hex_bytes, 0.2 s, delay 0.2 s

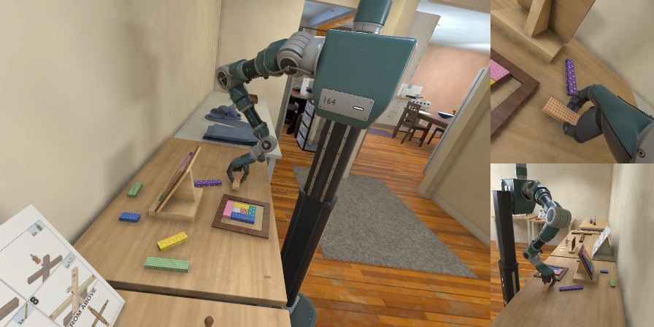R 49 539 906, 0 100 0, -99 0 11, 25, tips 15 27 124, 24 67 125, 7 67 125, -10 40 61, -21 39 55. Base. Camera 577, 7 44 89, 99 -16 0

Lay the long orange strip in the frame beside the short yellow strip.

8178066E27FB7FE648E5B80080080080080080080080080080180C7EC7FB80D7F1800800800
